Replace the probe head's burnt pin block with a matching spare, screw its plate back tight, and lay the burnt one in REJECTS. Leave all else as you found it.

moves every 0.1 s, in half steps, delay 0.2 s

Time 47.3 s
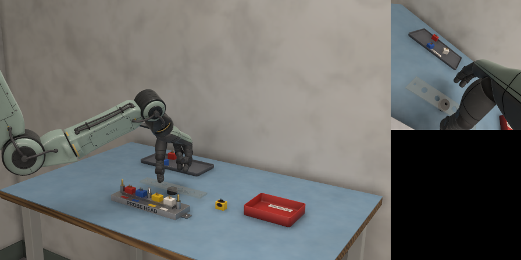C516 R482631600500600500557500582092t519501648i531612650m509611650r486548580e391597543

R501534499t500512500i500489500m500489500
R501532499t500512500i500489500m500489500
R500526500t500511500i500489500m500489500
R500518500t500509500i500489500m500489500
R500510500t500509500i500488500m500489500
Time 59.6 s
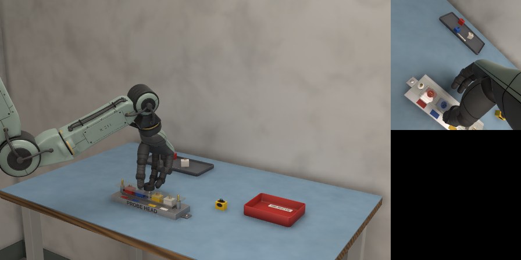C516 R466634587486596474546529584055t522516649i531590650m508590650r486549580e390597543

R544500473t491506499
R528502457501496499500t488499500
R502500455t491493501
R477500463500496500500t494490501
R459500485t498492501
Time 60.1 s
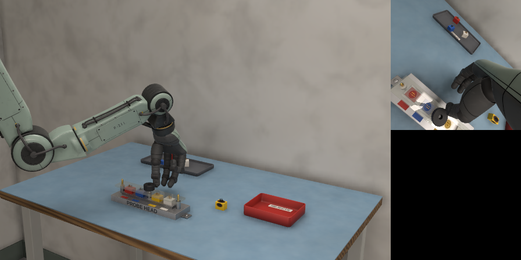C516 R476634585487596474544529585038t521533647i531590650m508590650r486549580e397595544

R455500506500498500500t501493500
R461500526500496500500t505495501
R476500538t508500500
R496500544500498500500t508505500
R519500538500498500500t506510500
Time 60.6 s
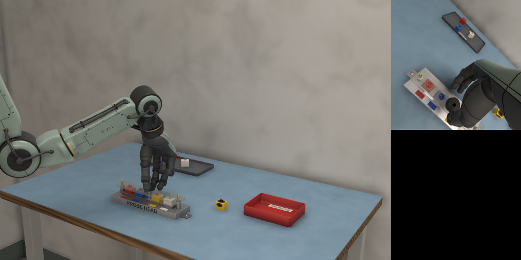C516 R467634582488596474541529586055t512515648i531590650m508590650r486549580e389597541

R538500524t502512500
R550500504501498499500t497513499
R549500478501496499500t492511499
R535500459t489505500
R508502452501496501500t487496501
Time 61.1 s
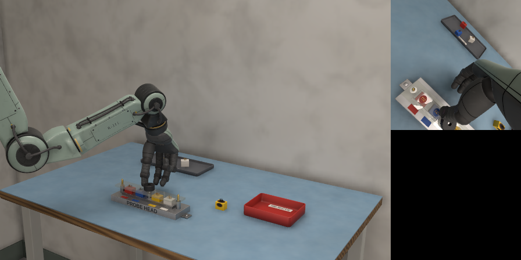C516 R471634590488596474540529587048t533522649i531590650m508590650r486549580e394595545

R480502461500496500500t490490501
R457500481500496500500t494487501
R451500502500496500500t498488501
R455502523500496500500t505490501
R472500537t508497501
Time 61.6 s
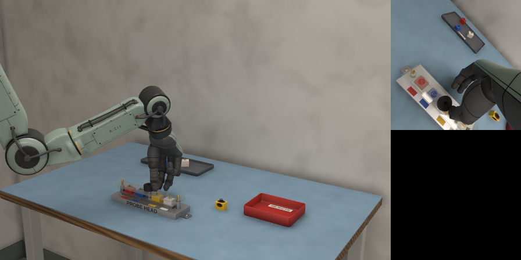C516 R471634581489596474537529588043t511528647i531590650m508590650r486549580e393596542

R496500544500498500500t510503501
R519500538t507508500
R537500525500498500500t503512500
R548500505500496500500t498515499
R551498482t492514499
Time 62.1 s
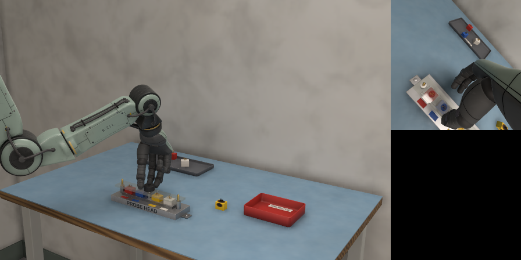C516 R466634588489596473535529589061t523510649i531590650m508590650r486549580e391597544

R539500463501496499500t485509499
R518504453501494499500t481500501
R487504456t485490502
R459502474500496500500t490486502
R449500498500496500500t496487501
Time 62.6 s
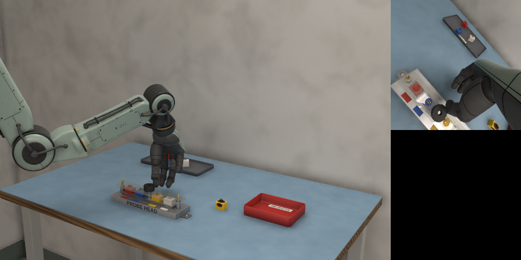C516 R475634585490596473533529590034t522536646i531590650m508590650r486549580e397595544

R454502522500496500500t503489501
R471502536500496500500t508496501
R493500544t511503501
R515500542500498500500t509509501
R534500531t505514500
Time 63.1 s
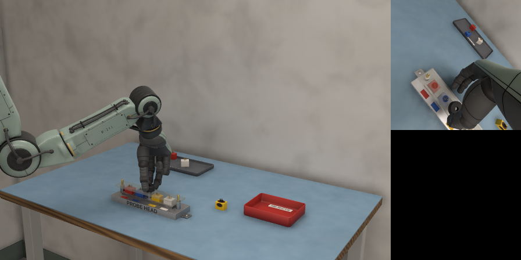C516 R465634584491596472530529591060t511511648i531590650m508590650r486549580e389597542

R548502508501496499500t499517499
R552500484t492515499
R542500466501496499500t486512499
R524504453501494499500t477507500
R492510453t481494501
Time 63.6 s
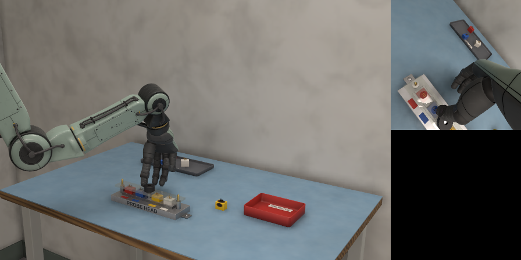C516 R470634589491596472528530591048t540523648i531590650m508590650r486549580e396595545

R464506468501494499500t487485502
R449502492t494484502
R449502515500496500500t502483502
R462502530t511483504
R478504540t520488504
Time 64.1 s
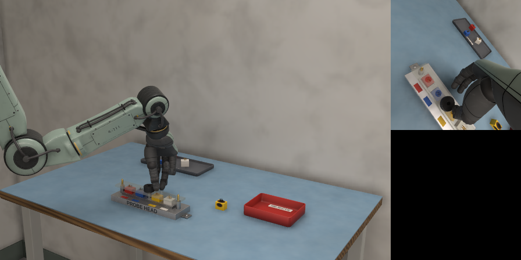C516 R469634582493596473526528593038t503533645i531590650m508590650r486549580e392597542

R478500523507502501500t527495505
R464496482523502497500t524505503
R475492448535502493500t523509501
R512496436539502491500t514509500
R535494447531502491500t499507500
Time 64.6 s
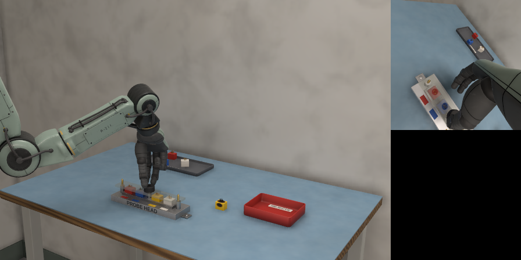C516 R462633586495597478523522595059t514512649i531590650m508590650r486549580e387598541

R525500474514502497500t493505500
R507502496t493503500
hold
Rt498500500
Rt499500500
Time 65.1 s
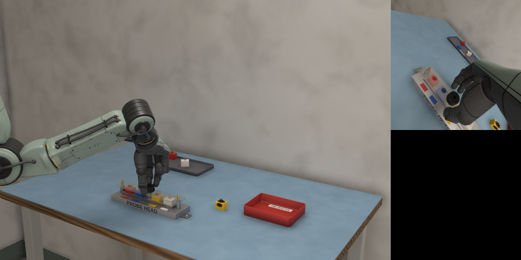C516 R466632577500600500525500597048t521522649i531590650m508590650r486549580e382600535

R500500500500498500500t499501500i500498500m500498500
R501500501500472500500t500505500i500494500m500495500
R501500501500444500500t500508500i500491500m500491500
R503500500500432500500t500511500i500489500m500490500
R501500499500434500500t500511500i500489500m500489500
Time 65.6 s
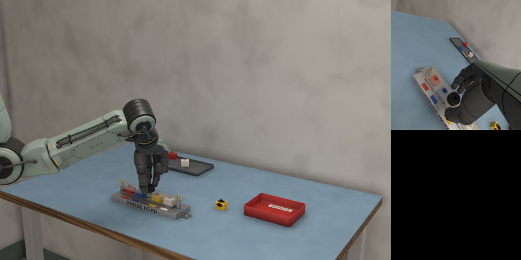C516 R466632577500600500517500599045t519524649i531588650m508588650r486549580e385599535

R501498499501460501500t500509500i500494500m500494500
R500500500501492501500t500501500i500498500m500500499
R496500499500512500500t500507498i499493498m500496498r500500499
R497500497500522500500t500517494i499489496m499491496r500500496
R499500499499548501500t502525491i498486495m499487495
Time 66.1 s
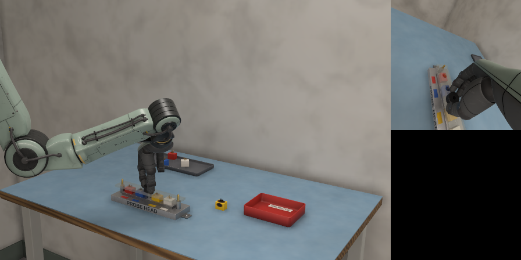C516 R467632577500600500475500597025t520534650i531579651m508578651r486549580e397595537

R499500499499576501500r500500496
R499498499500586500500t505518495i498490498m500489497r500500497
R500498500500584497500t507520495i498490498m500488496r500500497
R500498500500580497500t510522494i498489497m499485495r500500497
R501500499499574499500t512524492i498489496m499484493r500501497
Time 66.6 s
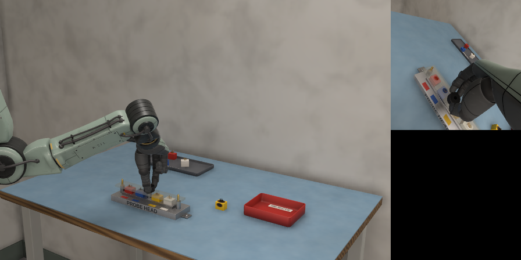C516 R466632577499600500526500597021t514536648i531575650m508579650r487549575e382600535

R503500497499572499500t514524492r500501497
R503498497499570499500t516524492m499483493r500501497
R503498497499566499500t518524493r500501497
R504498496499566499500
R503498494499566499500
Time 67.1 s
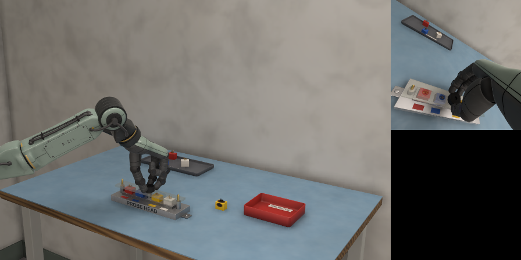C516 R465632578499600500581501558020t512537647i533573649m509580650r486550570e366602533

R501500496499566499500t516524492i496490497r500501499
R501500493499564499500
R501498490497560500500t509523492i497493498m498480492
R501498487497548500500t504520493i498495498m498479491
R500498483497526500500t494515495i499494498m499482494
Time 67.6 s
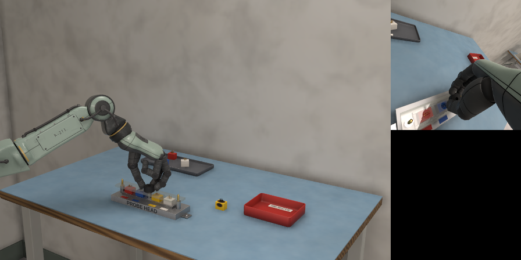C516 R466632579500600501600500504017t523539648i531570649m509581651r486551568e364602533

Rt493514495
R494498480
R494500480497504503500m499482494
Rt492510497m499483494
Rt492507498i499498499m498484495
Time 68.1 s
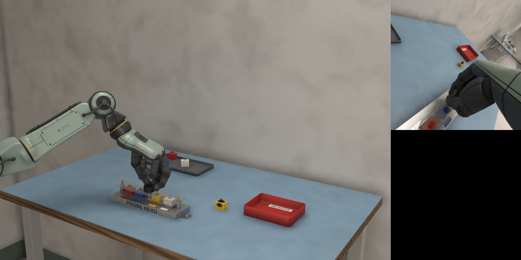C516 R466632580501600501599499483005t530548645i530566648m509580651r486552568e366602535

Rt492505499i499500500m498486495
Rt491491501i501512502m499498497r500499504
R494502480t490472503i501523503m500514499r500497509
Rt489464503i503531502m500519499r500499509
Rt488465501i500526500m500523500r500499507
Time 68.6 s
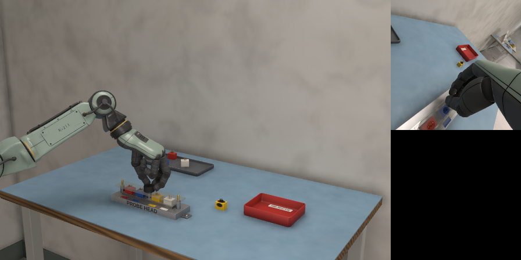C516 R467632579501600501598499482012t531545646i531572649m508580650r486551569e367602535

R499500499t496481499m499517499r500499505
R501498504t499495499i498506499m500507499
R501494504m500501500
R499490501500498500500t501502500m500498500
R499480499500496500500
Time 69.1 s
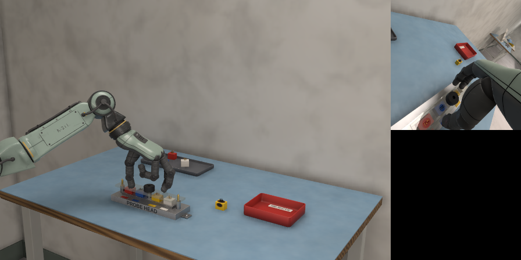C516 R466632577500600500598500481076t519508648i531602650m508605649r487548580e366602534

R507476499500492500500
R525482497500480500500m500499500
R541490495500470500500
R554496494500468500500
R559498494500466500500
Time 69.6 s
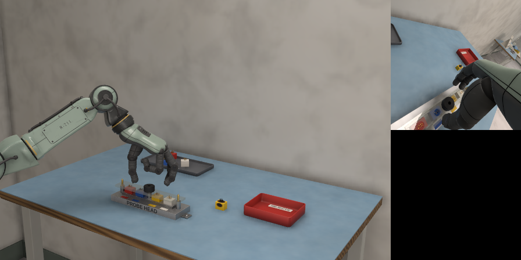C516 R469627577500600500600500493074t519509648i531602650m508603649r487548580e368601535

R559500494500466500500
R559500494501466499500
R559500494501466499500
R559498494501466499500
R559498494500466500500
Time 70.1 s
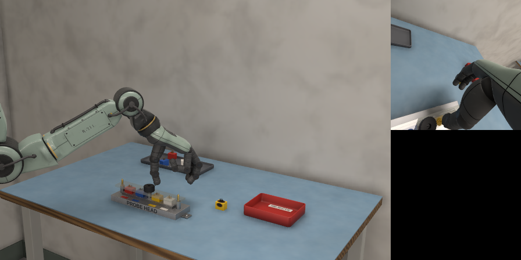C516 R486627575500600500597500526073t519509648i531602650m508602649r487548580e380600538

R559500494500466500500
R559500494501468499500
R559500494500468497500
R559498494500466497500
R559500494500466500500
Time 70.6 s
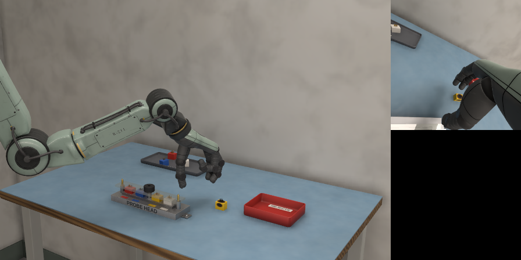C516 R502627574499600500583500556073t519509648i531602650m508602649r487548580e397595538

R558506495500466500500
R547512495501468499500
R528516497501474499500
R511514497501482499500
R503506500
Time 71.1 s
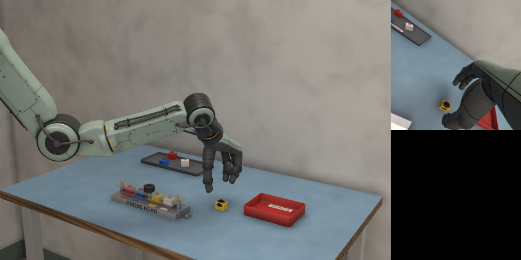C516 R517629573499600500561500579073t519509648i531602650m508602649r487548580e417585537

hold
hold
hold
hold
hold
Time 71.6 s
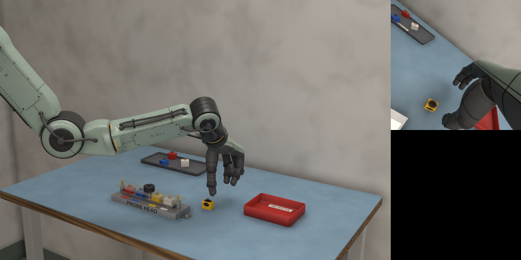C516 R518630573500600501557500582073t519509648i531602650m508602649r487548580e420583537

R487500502500498500500
R472500503500494500500
R452502506499492501500
R436500508499492501500
R435500506500492500500
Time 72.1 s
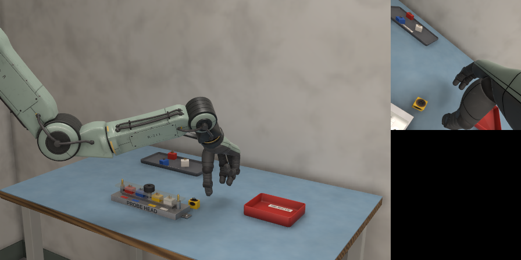C516 R514630573500600500555500584073t519509648i531602650m508602649r487548580e418585537

R443500506500490500500
R459502505
R476502502499494501500
R489500500
hold
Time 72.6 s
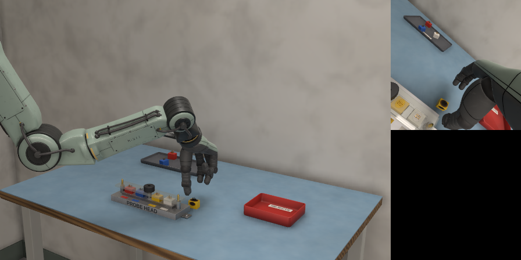C516 R499630574500600500548500587073t519509648i531602650m508602649r487548580e406592536

R500500500501500501500
hold
hold
R500516500t500503500i500498500m500498500
R501530501500498500500t500506500i500494500m500495500
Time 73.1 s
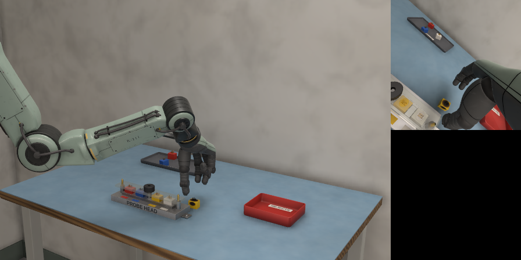C516 R498630575500600500547500588073t519509648i531602650m508602649r487548580e405592536

R500538500t500509500i500491500m500492500
R500538500t500511500i500489500m500490500
R499540501t502512500i500489500m500489500
R499532501t502510500i500489500m500489500
R496522501t502509500i500489500m500489500
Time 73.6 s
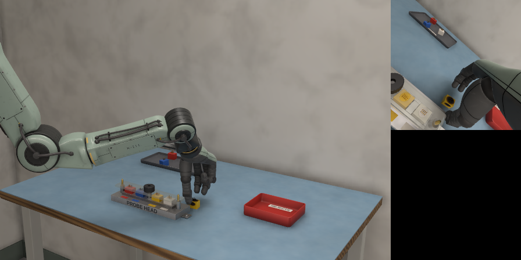C516 R499639574499600500546501589054t517519648i531592650m508593650r487548580e405592536

R496524501i500489500m500489500
Rt502510500i500489500m500488500
Rt502511500i500495500m500495500
Rt502511500i500496500m500495500
Rt501513500i500498500
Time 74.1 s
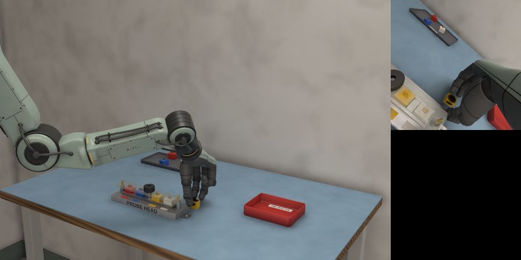C516 R499640574499600498546502589032t518523648i531575650m508575650r487548580e405592536

Rt501515500
R497522506t502507500m500499500
R497512506t502511498i500497499m500497499r500500499
R499496504504502499500t502515497i499496499m500496499r500500497
R507470501506510497500t502515497i499496499m500496499r500500496
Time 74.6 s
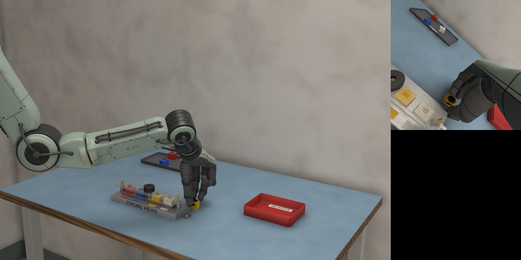C516 R499640574499600498546503589028t518526650i531572650m508572650r487548580e405592537

R521442496504518499500t501509498i499497499m500497499
R548434488501526499500t501506498i500498499m500498499r500500496
R578442484501532499500t500497502i501504501m500504501r500500503
R597464481500532500500
R604482476500532500500t500499501i500501501m500501501r500500503
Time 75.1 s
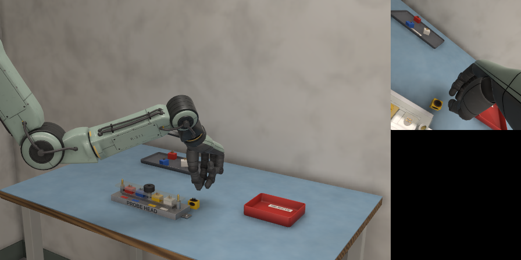C516 R506628573500600500560500580005t520543646i530567648m508568648r487548575e408591537

R604492476500534497500t500500501i500501501m500501501r500500502
R603496478500534497500t500502500i500501500
R600498478499532499500
R599500479499530499500
R585508482500532497500
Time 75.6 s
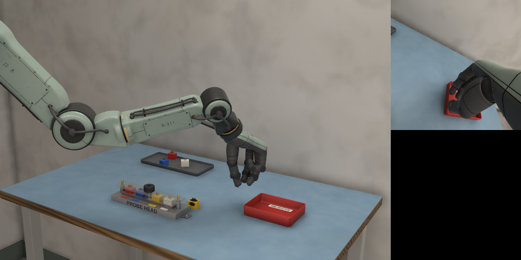C516 R535624567499600500582501558012t520540649i530571650m508571650r487548580e426578537

R566514487499532496500
R540520494499526496500
R518520498499520496500
R506514500499512499500
R500504500499504499500
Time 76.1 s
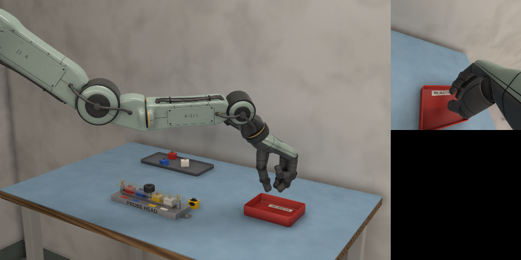C516 R553628563499600500594501533012t520540649i531572650m508572650r487548580e441564539

R500500500
hold
R497500500500502500500t500498500i500502500m500502500
R486498503500508500500t500494500i500505500m500506500
R472498506500514500500t500491500i500508500m500509500
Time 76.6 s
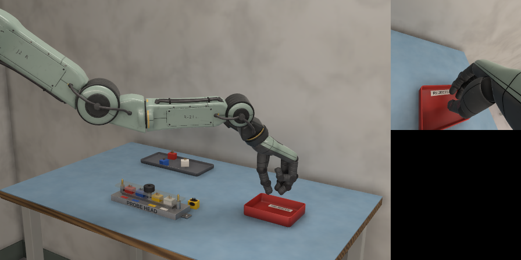C516 R553629563500600500595500530012t520540649i531572650m508572650r487548580e441564540

R451498510500520500500t500489500i500510500m500511500
R438498515500522500500t500490500i500510500m500509500
R428502516500524500500m500506500
R418502518499526501500
R408502519499526501500
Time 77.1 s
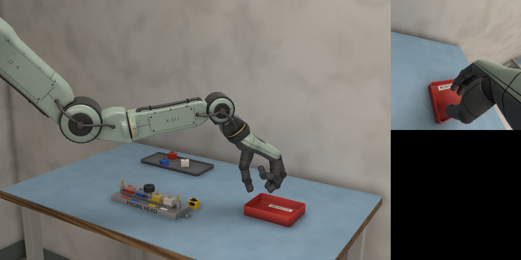C516 R542628565500600500599500514037t520528649i531584650m508584650r487548580e429575542

R403500519499528501500
R398502521500530503500
R400502522500530503500
R407502521500528503500
R420504516499528501500
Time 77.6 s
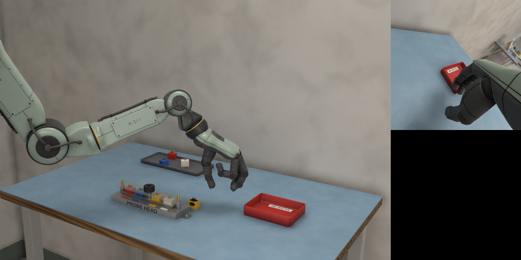C516 R516628570501600500599499486041t520526649i531586650m508586650r487548580e407590545

R437506513499528501500
R461512509500524503500
R480514506500518503500
hold
hold
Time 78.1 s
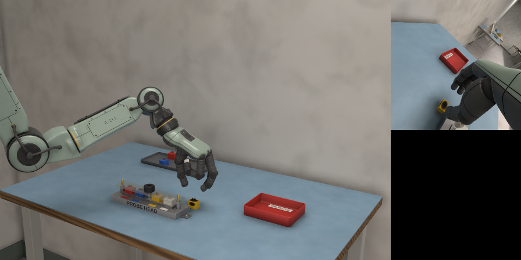C516 R498630574501600500593499462041t520526649i531586650m508586650r487548580e393596546

hold
R500514503499506501500
R500530503499512501500
R500538503501510501500
R501538501
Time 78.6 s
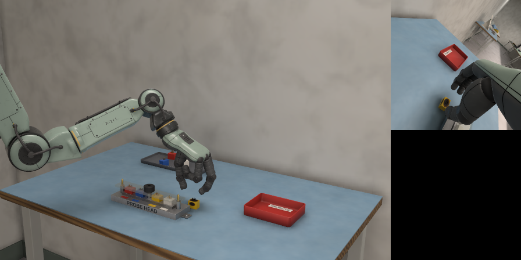C516 R498633574500600500590500457041t520526649i531586650m508586650r487548580e393596547

R500534500
R499528499
R499518499
R500510500
R500504500
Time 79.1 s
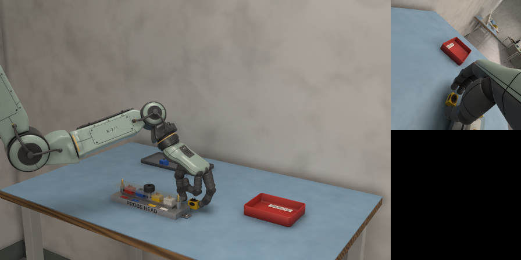C516 R498642574499600500589501455041t520526649i531586650m508586650r487548580e393596547

hold
hold
R500500500t500504500i500497500m500496500
R500502500t500508500i500494500m500493500
Rt500507500i500491500m500495500
R500498500i500496500m500494500
